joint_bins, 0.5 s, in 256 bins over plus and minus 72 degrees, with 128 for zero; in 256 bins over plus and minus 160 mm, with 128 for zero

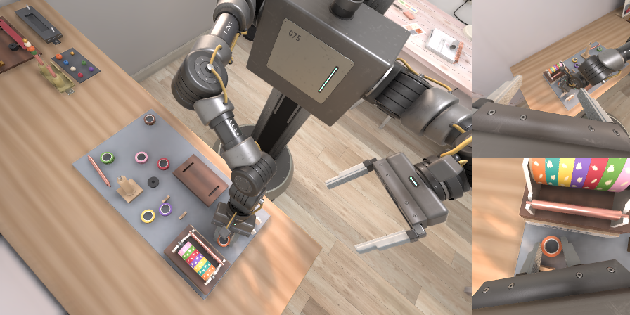R joints 94 -14 -111 71 -59 -16 -23, 602 119 827, 46 15 -87, 32 -95 1, 38. L joints 126 59 -77 130 -73 7 -61, 494 245 1195, 64 -42 -64, -70 -66 -27, 110. Torso joints 658. Camera 718 86 1566, -43 -12 -89, -59 79 18

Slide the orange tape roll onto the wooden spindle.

134 131 133 133 123 131 131 81 128 128 128 128 128 128 128 255 128
